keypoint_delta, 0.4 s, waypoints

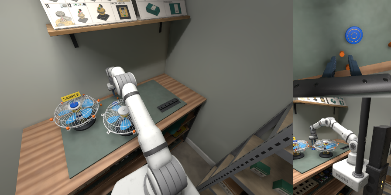R -264 641 749, 0 100 0, -89 0 -46, 30. Base. Camera 707, 0 67 74, 100 0 0

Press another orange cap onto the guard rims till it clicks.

R500537501 B500500500
